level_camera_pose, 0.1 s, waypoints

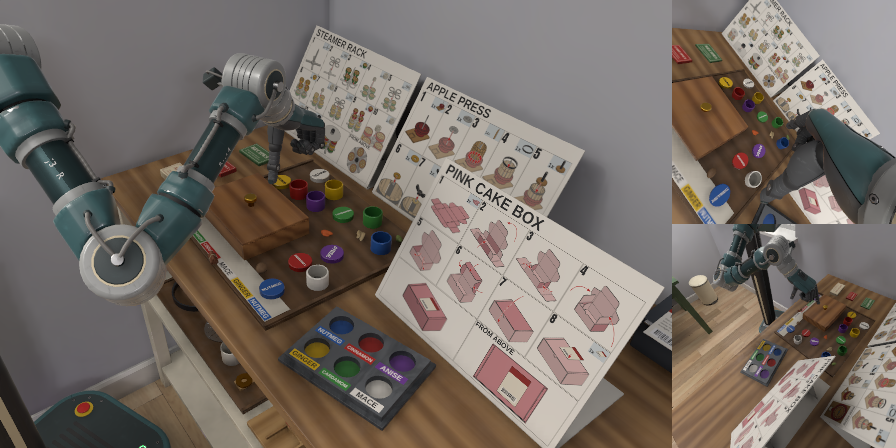R -73 547 910, 0 100 -1, 52 0 85, 72, tips 15 -12 123, 15 105 124, 6 44 76, -10 40 70, -22 38 66. Base. Camera 812, 1 60 80, 100 -1 0
R482637478500600499552500585072t500500500i500500500m500500500r500500500l500500500 B500500500

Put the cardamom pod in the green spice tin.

R482637478500600499552500585066t500504501i500495501m500500499r501500496l501501493 B499500500
